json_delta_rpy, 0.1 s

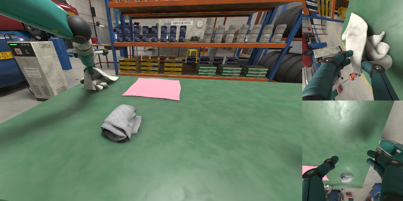R 392 -314 988, -1 30 -96, -100 -2 0, 70, tips 0 -44 145, 12 43 147, -12 43 147. L 734 353 930, 67 38 -63, -56 -30 -77, 1, tips 0 9 146, 12 -6 147, -12 -12 147. Base. Head 6 29. Camera 199 9 1059, 87 9 -48, 10 -99 0

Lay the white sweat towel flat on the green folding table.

{"left": {"position": {"x": -2.7, "y": 0.1, "z": 11.0}, "rotation": {"roll": -0.3, "pitch": 0.6, "yaw": -2.0}, "grip": 0.00}}
